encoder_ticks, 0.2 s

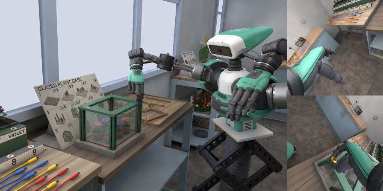R joints 110 31 -85 82 118 -71 -33, 530 -10 208, 0 -1 -100, 11 99 -1, 18, tips 15 31 123, 24 63 125, 6 64 124, -10 41 62, -21 40 56. L joints 78 130 -37 123 105 -79 28, 300 484 302, 0 1 -100, -91 -42 0, 96, tips 15 12 123, 21 -106 124, 4 -106 125, -13 -107 122, -28 -104 102. Torso joints 222. Base. Camera 753 1175 550, -19 -94 -26, -98 19 5
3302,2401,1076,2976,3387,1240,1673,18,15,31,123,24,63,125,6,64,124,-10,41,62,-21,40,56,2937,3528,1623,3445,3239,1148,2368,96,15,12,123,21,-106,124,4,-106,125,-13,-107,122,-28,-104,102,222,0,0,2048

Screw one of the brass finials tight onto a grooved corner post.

3407,2454,973,3129,3230,1368,2108,3,17,47,118,22,55,123,6,54,122,-10,41,59,-21,40,54,2937,3527,1630,3440,3243,1143,2366,96,15,12,123,21,-106,124,4,-106,125,-13,-107,122,-28,-104,102,219,0,0,2048
